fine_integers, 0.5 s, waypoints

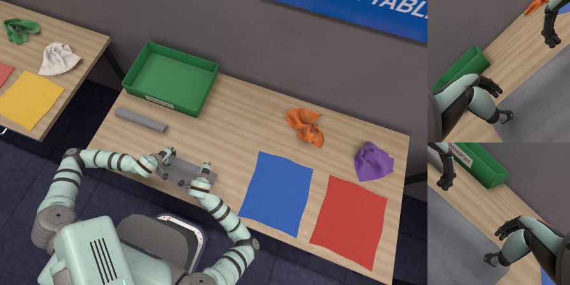R 450 -73 60, 0 12 -99, 100 1 0, 40, tips 13 13 105, 18 66 105, 3 66 105. L 449 92 60, 1 -11 -99, -100 0 -1, 40, tips 13 -14 104, 18 -65 105, 3 -66 105. Base. Camera 247 -209 1122, 31 13 -94, 39 -92 0
44957,-7298,6000,-21528,-21671,-1310,4049,1254,1265,10459,1785,6575,10540,323,6574,10532,44926,9179,6017,21638,-21676,1311,3961,1296,-1361,10441,1773,-6549,10511,339,-6616,10505,0,0,0

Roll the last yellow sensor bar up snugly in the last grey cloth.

42676,-7895,5764,-21995,-22139,-350,1551,1253,2424,10458,1786,5253,10551,323,5305,10542,42553,9851,5772,22062,-22112,409,1397,1301,-2674,10348,1774,-5152,10470,339,-5343,10467,-4,-6,0
